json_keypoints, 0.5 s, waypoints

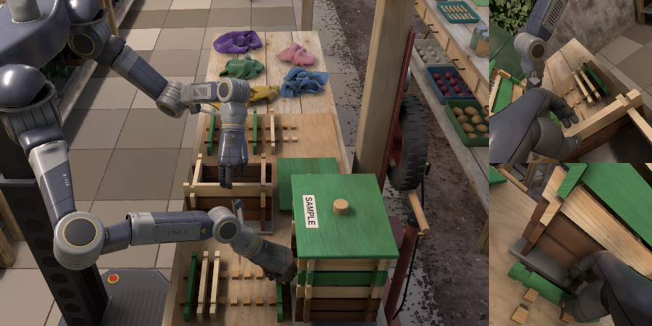R 617 -306 72, 5 0 -100, 100 2 5, 15, tips 15 32 125, 23 62 125, 6 62 126, -10 40 66, -21 39 60. L 482 -91 201, -3 0 -100, -1 100 0, 16, tips 15 -32 125, 23 -63 126, 7 -63 125, -10 -43 56, -22 -42 51. Base. Camera 597 -1029 1025, -5 77 -63, 100 4 -3
{"right": {"points": [610.9, -306.2, 192.3, 599.7, -306.8, 71.5, 634.6, -306.2, 73.3], "thumb": [15.3, 31.8, 124.8], "index": [23.4, 61.5, 125.4], "middle": [6.2, 61.7, 125.7], "ring": [-9.8, 40.0, 65.9], "little": [-21.0, 38.8, 59.7]}, "left": {"points": [486.1, -90.7, 321.1, 482.0, -73.4, 201.1, 482.3, -109.3, 201.2], "thumb": [15.2, -31.9, 124.8], "index": [23.2, -62.7, 125.7], "middle": [6.6, -63.0, 124.7], "ring": [-9.9, -42.9, 55.6], "little": [-21.8, -41.8, 50.7]}, "base": [0.0, 0.0, 0.000]}

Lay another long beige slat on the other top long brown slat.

{"right": {"points": [610.9, -305.7, 192.4, 599.8, -306.3, 71.7, 634.4, -305.7, 73.5], "thumb": [14.8, 31.4, 124.6], "index": [23.4, 61.5, 125.5], "middle": [6.2, 61.6, 125.7], "little": [-21.0, 39.2, 59.0]}, "left": {"points": [519.8, 49.3, 309.2, 510.7, 63.3, 189.0, 527.4, 31.4, 189.4], "thumb": [15.2, -30.9, 124.8], "index": [23.2, -61.7, 125.7], "middle": [6.6, -62.0, 125.8], "ring": [-9.8, -40.4, 63.8], "little": [-21.7, -40.1, 57.6]}, "base": [0.1, 0.1, 0.000]}
